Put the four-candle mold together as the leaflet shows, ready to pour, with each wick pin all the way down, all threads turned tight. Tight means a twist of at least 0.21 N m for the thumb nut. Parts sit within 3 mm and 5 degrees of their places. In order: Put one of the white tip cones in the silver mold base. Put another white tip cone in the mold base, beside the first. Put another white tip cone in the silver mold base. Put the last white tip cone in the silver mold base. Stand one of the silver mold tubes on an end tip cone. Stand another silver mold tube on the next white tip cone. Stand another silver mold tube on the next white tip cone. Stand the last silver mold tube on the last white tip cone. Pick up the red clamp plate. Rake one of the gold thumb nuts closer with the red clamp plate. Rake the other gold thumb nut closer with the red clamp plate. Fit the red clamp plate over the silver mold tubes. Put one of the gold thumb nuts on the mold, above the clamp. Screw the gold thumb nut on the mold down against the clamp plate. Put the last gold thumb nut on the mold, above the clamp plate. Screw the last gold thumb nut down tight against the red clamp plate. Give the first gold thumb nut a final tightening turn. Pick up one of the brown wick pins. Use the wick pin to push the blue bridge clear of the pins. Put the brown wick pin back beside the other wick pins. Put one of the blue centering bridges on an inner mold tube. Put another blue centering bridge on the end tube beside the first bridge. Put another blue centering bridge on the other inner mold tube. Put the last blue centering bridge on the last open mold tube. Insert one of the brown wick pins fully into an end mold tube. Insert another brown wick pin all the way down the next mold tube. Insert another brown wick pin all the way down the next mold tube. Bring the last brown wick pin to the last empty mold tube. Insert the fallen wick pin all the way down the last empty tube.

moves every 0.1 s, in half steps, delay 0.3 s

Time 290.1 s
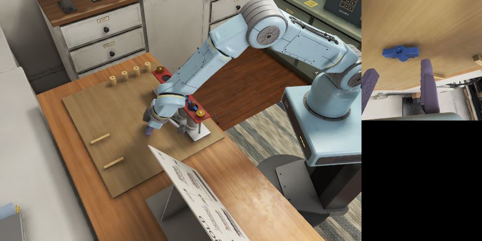C550 R468703403455589501498500400061e550599411

hold
R503510499502496501500
R503522499502494501500
R502528501500496500500
R500526504
R501514503
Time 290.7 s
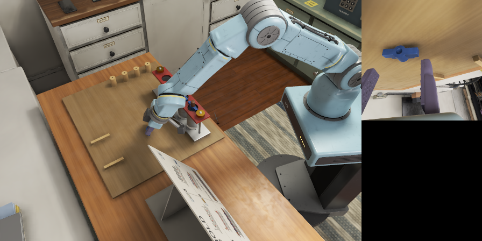C550 R468703403455589501498500400061e549600411

R500504500
hold
R500500500500500500479
hold
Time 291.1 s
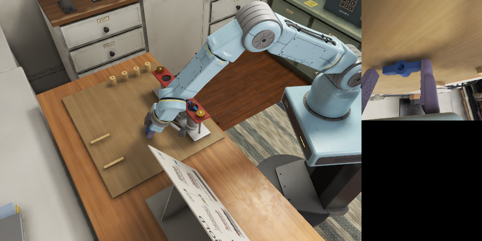C550 R469708404455589500501500400061e547603411

hold
hold
hold
hold
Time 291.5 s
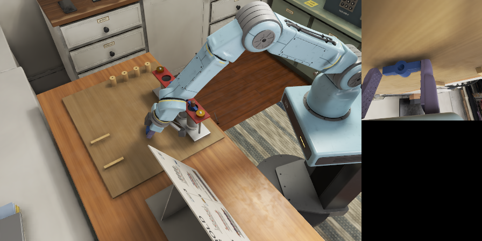C550 R469708404455589500501500400052e547602411

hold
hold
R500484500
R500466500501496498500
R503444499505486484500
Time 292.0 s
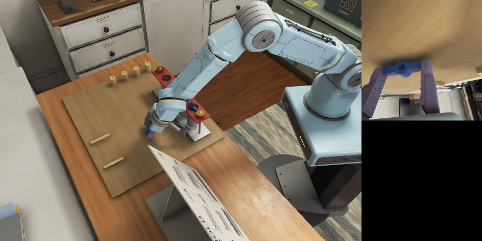C550 R469708404455589500501500400049e547602411

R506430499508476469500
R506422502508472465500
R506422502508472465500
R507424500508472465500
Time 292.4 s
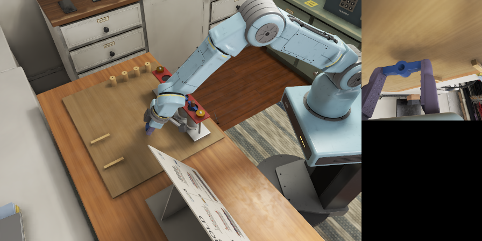C550 R469703404456590500503501400049e549599414

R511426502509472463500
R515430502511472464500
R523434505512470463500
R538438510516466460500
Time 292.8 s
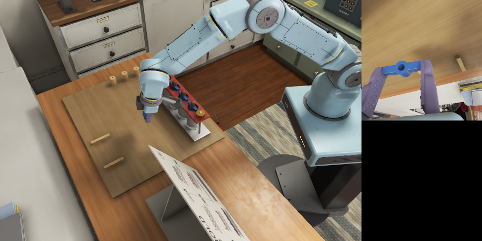C550 R470686404480598499524504403049e550596421

R554458516520462458500
R565492518527462458500
R561530520532462461500
R543560518536462466500
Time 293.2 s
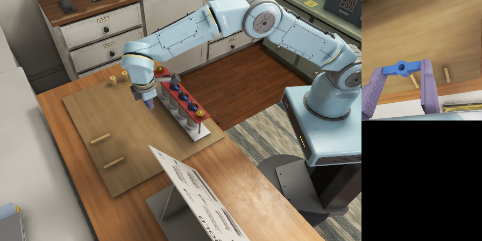C550 R476670405510599509549503413049e548599420

R525580513538462470500
R511596509540462471500
R502598508539464473500
R500598507539464473500
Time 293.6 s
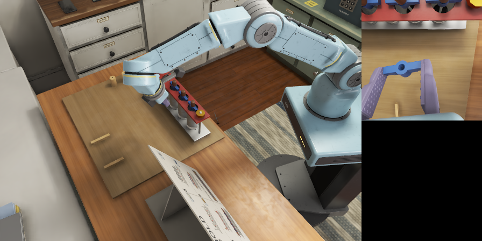C550 R488674410530588536572503431049e547602412

R498586506534468477500
R498564503524478485500
R499538502513488491500
hold
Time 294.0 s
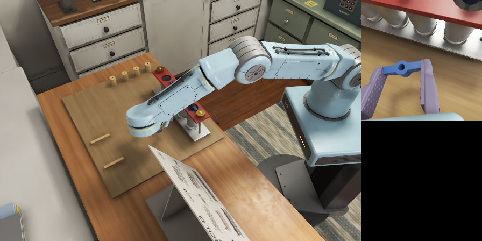C550 R489695412532566568589503455049e542623399

R500504500500498500500
hold
hold
R500508500501498498500
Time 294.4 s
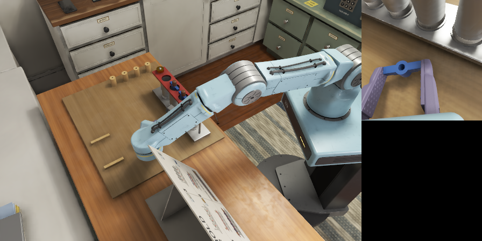C550 R489704412529555578594500465049e541634394

R500516500502498497500
R500518500502498497500
R500512500501498498510
R500506500500500500504
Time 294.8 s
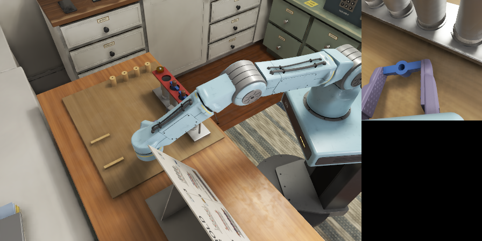C550 R489704412528555578594500466049e541634394

R498502499500500500506
R500500500
R503500499
hold
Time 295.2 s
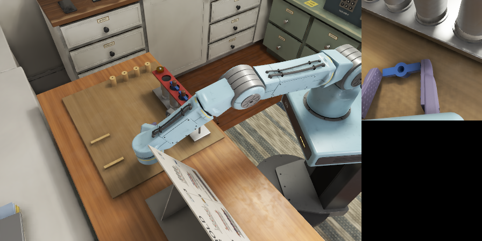C550 R489707412528554580594499467054e541637393

hold
hold
hold
hold
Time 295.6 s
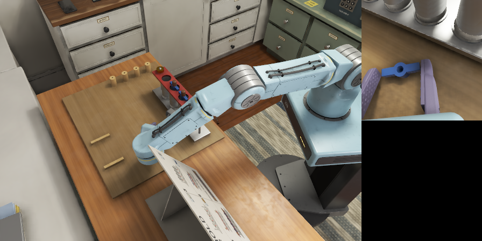C550 R489708412528553580594499467058e541637393

R500496500
R503490499
R503470499e504472509
R500456500496496500470e507454512
R495464504481482500500
R492488505467466500500
R491500506461458501500
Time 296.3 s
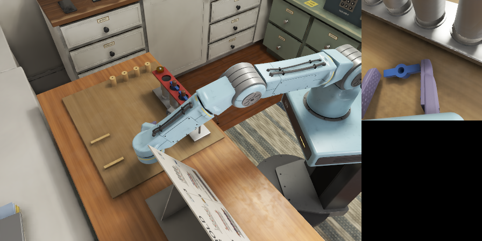C550 R489705412528553580594499467058e541634394

R491504504460456500500
R490502501460456500500
R492502502458454499500
R492502502461454499500
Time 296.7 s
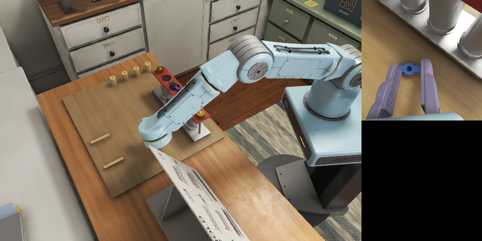C550 R488700413512569571599494490028e544616401

R491502504463454498500
R492500505468450494500
R493500507475446491500
R493500507482444491500
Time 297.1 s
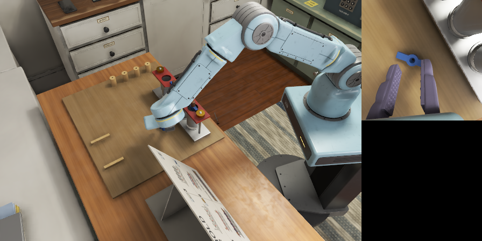C550 R486701413492588547596495526028e546603416

R494500510488442490500
R494500510488442490500
R495504508488446490500
R496512507491460492500
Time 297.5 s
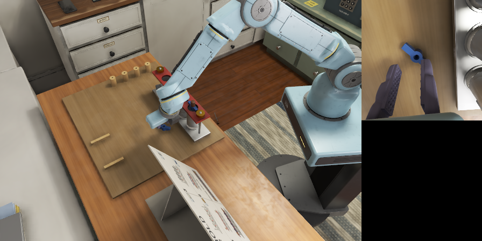C550 R484701414483596524578498563028e548598432

R498520503496476495500
R499516502497490498500
hold
R502500501500500500500
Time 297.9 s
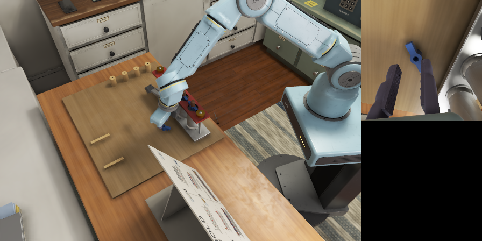C550 R483702416484598509548500588028e547600443

R500500500e500502504
Re498502506
hold
R501502498
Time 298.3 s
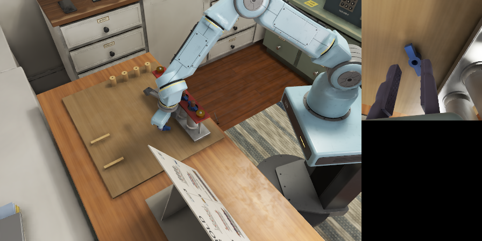C550 R483704416484598507544500590028e546601445

R500508500500502500500
R499516502
R497520501
R498518499
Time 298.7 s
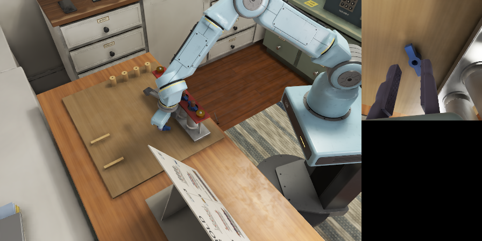C550 R483704416484598508544500590028e546601446

hold
R500502500
R500500500501500498481
hold
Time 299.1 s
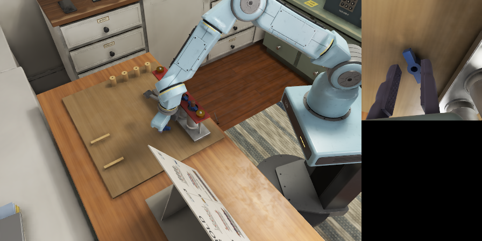C550 R483707416484598508545500590028e545604445

hold
hold
hold
hold
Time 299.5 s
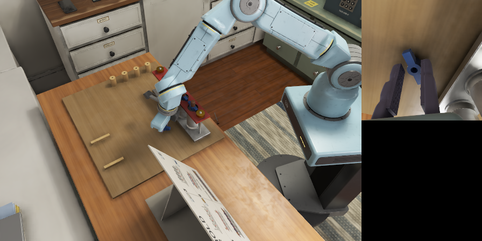C550 R483708416485599508545499590018e544604445

hold
hold
R500486500500502500500
R500468500500506500500
R501440506499514502500
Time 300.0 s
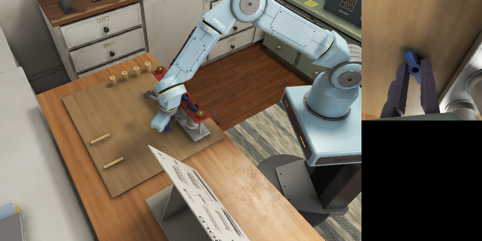C550 R483708416485599508545499590016e544604445

R501420513500520500500
R503416533500526500500
R504422553500528500500
R507432571500528500500
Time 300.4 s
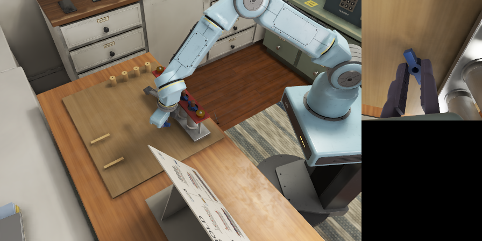C550 R483701416485598509549500587016e547600445

R507440578500528500500
R507442583501528498500
R507444583499528497500
R507450583500528500500
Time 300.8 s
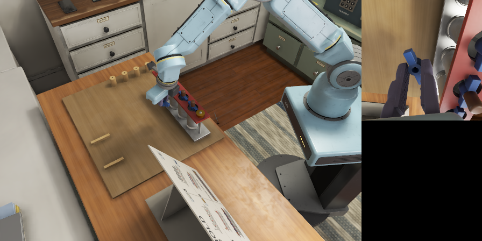C550 R483685425486598511564500577016e555590449

R507464578500530500500
R506502558500530500500e504504524
R504540538500526500500
R501550517500518500500
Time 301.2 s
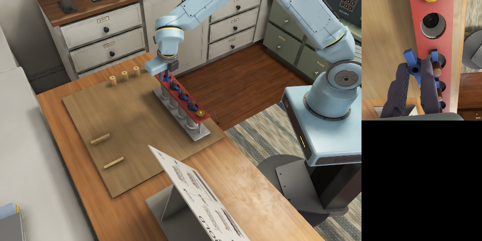C550 R485671445490599514581500559016e562584455

R500538504500510500500
R500518500
R500506500
R501500498
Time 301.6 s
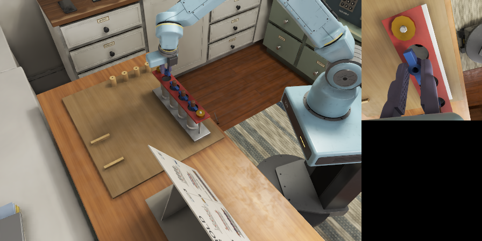C550 R486676455493599515590500543016e561586459

hold
hold
R498504499502502504500
R498510499503504507500
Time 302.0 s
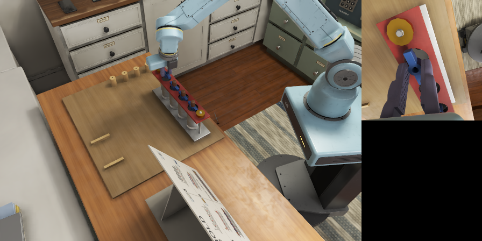C550 R486678455493599515591500541016e560587459

R500512500503502507500
R502512501
R502510501
R500510500500500500510
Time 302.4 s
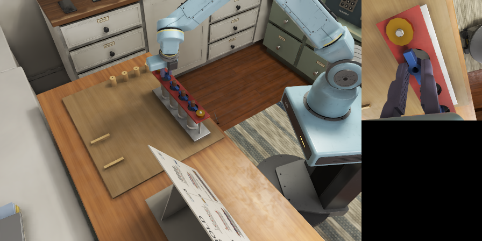C550 R486679454491598517592502540016e560587458

R499506502500500500508
hold
R502500501
hold
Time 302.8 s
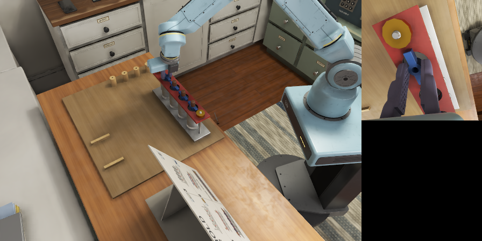C550 R486682454489598517592503540016e560587458

R500500500
hold
hold
R502496501
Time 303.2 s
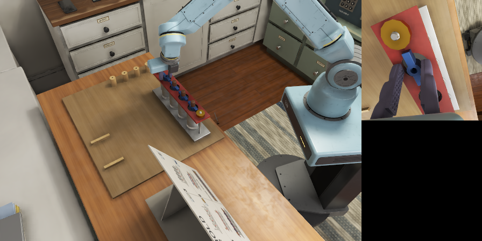C550 R486682455489598517592503540025e559587458

R502488501
R503468499
R502448504500502500515
R511434528498516499500
R521436556496530500500
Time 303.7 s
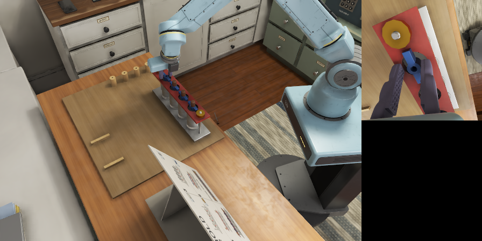C550 R486680455489598517592503540025e560587458

R533462585494546501500
R541490602493556500500
R543504611493560500500
R543508611493560500500
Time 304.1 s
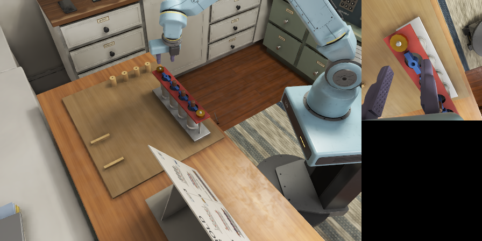C550 R489667463492598517597504525040e566581460

R544508606493560500500
R543510603493560500500
R543514603493560503500
R544522599495560504500
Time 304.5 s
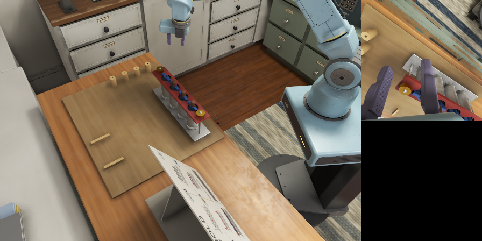C550 R498667484498599514599504485040e572580468

R545532593495560504500e514520549
R546540588495560504500
R545548581497558505500
R546556577498558506500
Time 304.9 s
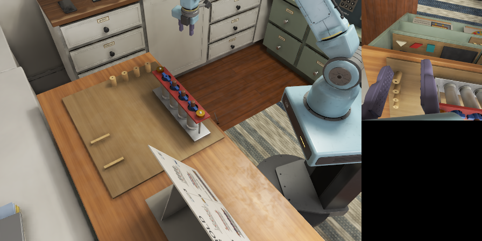C550 R508672510502600508578504437040e575582477

R550562574498560506500
R549566572497560508500
R547566571497560508500
R549568572498560506500
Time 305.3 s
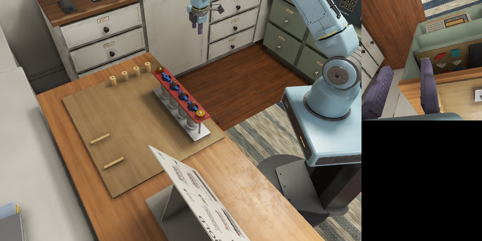C550 R518683528501600505542504409040e577588488

R549570572500560507500
R547570571500558507500
R547574568500558507500
R550582567500560507500
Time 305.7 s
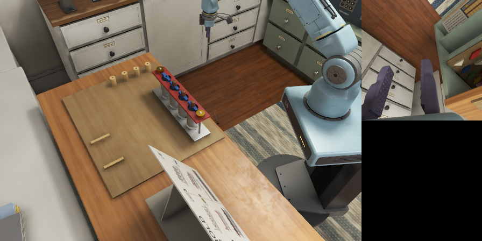C550 R529698544498600503496503400040e578596497

R549586565503560507500
R548590562503558507500
R548596559504558505500
R547598556506556506500
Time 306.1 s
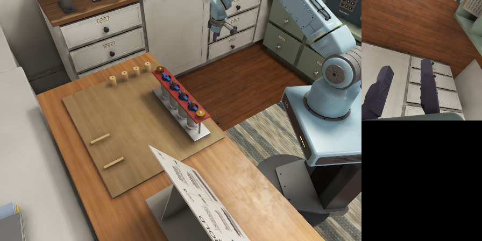C550 R539716559494600505452502412040e580607507

R545600552507556504500
R547600553507556504500
R544596550505552503500
R542586546504546505500
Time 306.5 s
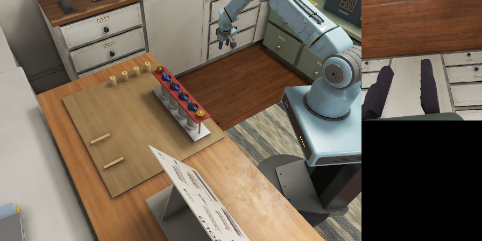C550 R550737572494599511419501441040e580624516

R529564533505536503500
R518540521503522502500
R506516509502510501500
hold
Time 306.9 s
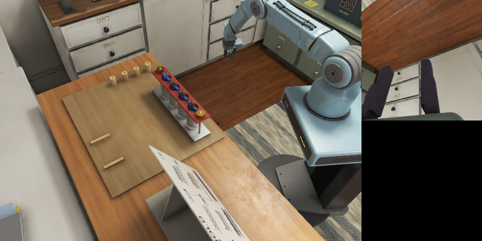C550 R558755581496599515404500472040e581645521

hold
hold
hold
R500504500
R500510500e502510501
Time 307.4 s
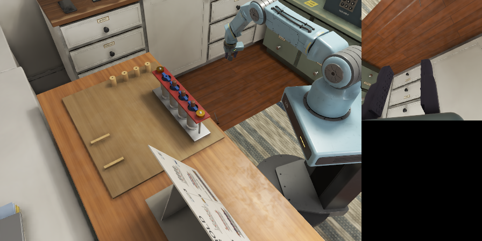C550 R561761584497598517401500483040e582651522

R500516500e502516501
R500522500e502522501
R500526500e500526500
R500534500e500534500
R500540500e500540500
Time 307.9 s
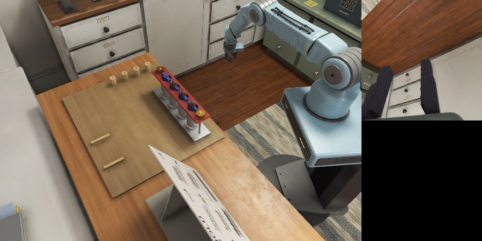C550 R561762584497598517401500483040e582653522

R500546500e500546500
R500550500e500550500
R500554500e500554500
R500548500e500548500
